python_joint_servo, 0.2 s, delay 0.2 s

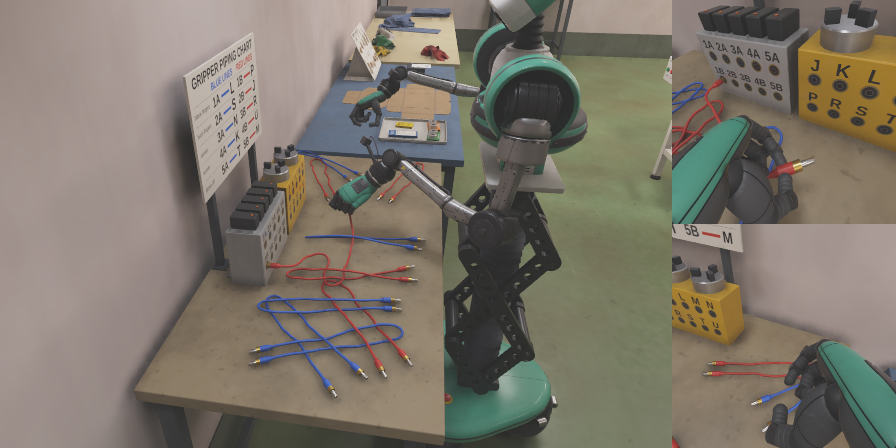R joints -10 50 16 110 77 -63 11, 433 -331 180, -1 50 -87, 100 3 0, 13, tips 17 27 107, 17 66 108, 6 43 74, -10 40 66, -22 39 60. L joints 4 11 -36 111 -23 -78 96, 455 56 79, 35 -36 -86, -68 -73 3, 1, tips 17 -35 106, 19 -57 108, 7 -45 62, -10 -43 55, -22 -42 50. Torso joints 390. Base. Camera 250 1328 818, 15 -84 -53, -99 -17 0
right.servo_j([-0.180, 0.877, 0.280, 1.911, 1.343, -1.100, 0.190])
right.gripper.move(0.013)
right.move_thumb(0.017, 0.027, 0.107)
right.move_index(0.017, 0.066, 0.108)
right.move_middle(0.006, 0.043, 0.074)
right.move_ring(-0.010, 0.040, 0.066)
right.move_little(-0.022, 0.039, 0.060)
left.servo_j([0.067, 0.189, -0.629, 1.939, -0.409, -1.355, 1.670])
left.gripper.move(0.001)
left.move_thumb(0.017, -0.035, 0.106)
left.move_index(0.019, -0.057, 0.108)
left.move_middle(0.007, -0.045, 0.062)
left.move_ring(-0.010, -0.043, 0.055)
left.move_little(-0.022, -0.042, 0.050)
torso.move(0.390)
base.move(0.000, 0.000, 0.000)

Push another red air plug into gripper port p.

right.servo_j([-0.180, 0.876, 0.280, 1.910, 1.345, -1.100, 0.188])
right.move_thumb(0.017, 0.027, 0.106)
right.move_middle(0.006, 0.043, 0.075)
right.move_ring(-0.010, 0.041, 0.066)
left.servo_j([0.248, 0.082, -0.706, 1.732, -0.536, -1.638, 2.038])
left.gripper.move(0.000)
left.move_thumb(0.020, -0.057, 0.092)
left.move_index(0.023, -0.036, 0.093)
left.move_ring(-0.010, -0.044, 0.055)
left.move_little(-0.021, -0.043, 0.050)
